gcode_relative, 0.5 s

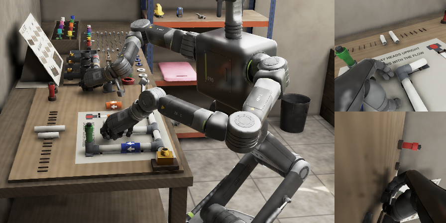R 374 -525 890, -17 -80 -58, 98 -22 1, 21, tips 14 29 124, 23 65 125, 6 65 125, -9 40 61, -21 40 56. L 506 -31 891, -20 -42 -89, -90 44 0, 52, tips 15 -13 124, 24 -80 126, 7 -80 126, -10 -40 66, -22 -39 59. Base. Camera 1194 1227 1571, -54 -75 -38, -82 57 2

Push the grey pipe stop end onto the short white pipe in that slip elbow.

T1 G91 G1 X2.6 Y9.3 Z29.0 A2.5 B-0.5 C-0.5 S6.8
T1 M100 (thumb) -1.7 -19.1 8.4
T1 M100 (index) 1.4 10.5 5.0
T1 M100 (middle) 0.4 8.6 4.6
T1 M100 (ring) -0.9 1.0 -3.9
T1 M100 (little) -0.2 0.9 -4.1
T2 G91 G1 X0.0 Y0.0 Z0.0 A0.0 B0.0 C0.0 S51.7
